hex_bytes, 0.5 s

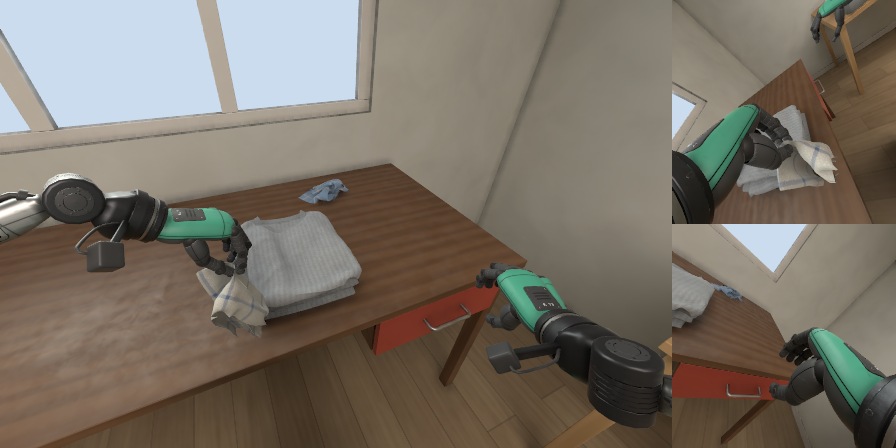R 272 403 318, 1 86 51, 0 -51 86, 44, tips 15 17 124, 21 76 125, 4 76 125, -13 77 121, -27 79 109. L -173 333 329, 14 99 10, -84 17 -52, 0, tips 15 -41 123, 21 -55 125, 5 -53 124, -13 -49 122, -28 -51 109. Base. Head 0 32. Camera 1368, 0 59 81, 100 0 0

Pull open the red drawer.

800800800800800800890800800800800800800800800800800800800800800800800800800800800800FFF80080080080080080080080080080080080080080080074C3076CF800800
